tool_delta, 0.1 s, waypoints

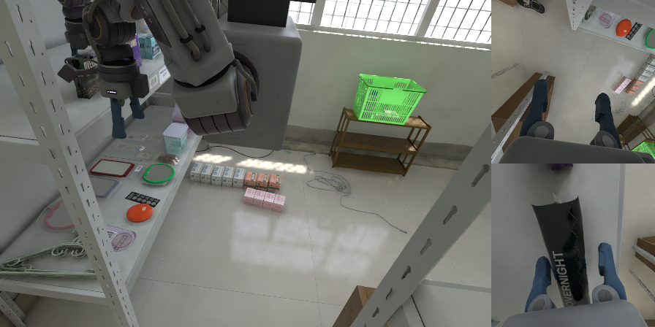R -408 243 759, -5 99 14, 100 4 1, 72. L -214 262 483, 0 100 0, 9 0 100, 72. Base. Camera 1252, 5 58 81, 100 -8 0

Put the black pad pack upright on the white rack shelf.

R504499474500499500500 B500499500
